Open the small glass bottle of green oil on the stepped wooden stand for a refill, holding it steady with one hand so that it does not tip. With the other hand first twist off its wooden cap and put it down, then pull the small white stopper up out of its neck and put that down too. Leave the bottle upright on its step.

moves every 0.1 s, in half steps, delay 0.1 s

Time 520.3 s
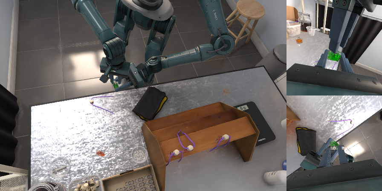C563 R485681357500600500401500516024e444611418 L481691357414526456455500589037e596645390

R498500496497500488493
R498502494497500478500
R496506496497500482500
R500508500
R502506500
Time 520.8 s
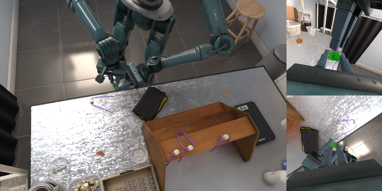C563 R484681356509600499402509516017e440612420 L481691357414526456455500589037e596645390

hold
hold
R500500502500500500483
hold
R500500500
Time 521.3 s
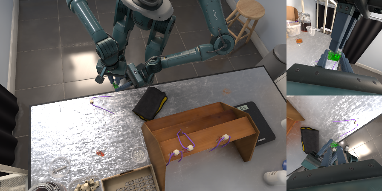C563 R484682356511599498402511516017e439613420 L481691357414526456455500589037e596645390

hold
hold
hold
R500498500500490500500
R500496500500478500500
